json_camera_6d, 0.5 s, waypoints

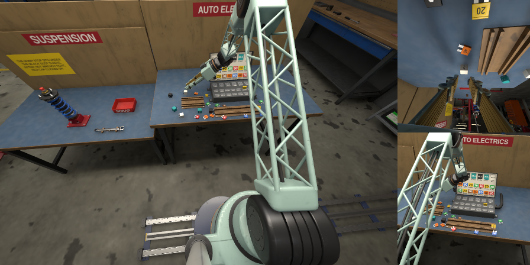R -80 -371 1054, -75 35 55, -9 78 -62, 37. Base. Camera 1585, 0 -57 -82
{"arm": {"position": [-0.080, -0.371, 1.054], "rotation": [0.650, 0.518, 0.556, -0.091, 0.780, -0.620], "gripper": 0.037}, "base": [0.000, 0.000, 0.000]}

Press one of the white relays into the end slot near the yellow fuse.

{"arm": {"position": [-0.092, -0.363, 1.069], "rotation": [0.680, 0.431, 0.593, -0.023, 0.820, -0.571], "gripper": 0.037}, "base": [0.000, 0.000, 0.000]}
